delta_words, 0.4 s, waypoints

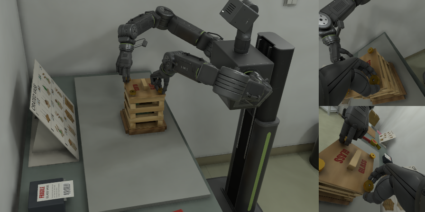R -105 730 1396, 0 100 3, -8 3 -100, 32, tips 12 17 105, 20 62 106, 5 62 106, -8 33 54, -18 32 49. L 45 733 1306, 0 100 -2, 54 -2 -84, 20, tips 12 -22 104, 20 -55 106, 5 -55 105, -8 -33 51, -18 -33 46. Base. Camera 1788, 3 53 85, 100 -5 0

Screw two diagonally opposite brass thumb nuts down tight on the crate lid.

R right 1 down 4 near 1 tipnear 2 ccw 34 tipright 1t500500500i500501500m500501500r500501501l500500500 L near 1 tipaway 1 cw 52 close 15t501489497i499507498m500505498r500499498l500500498 B500500500
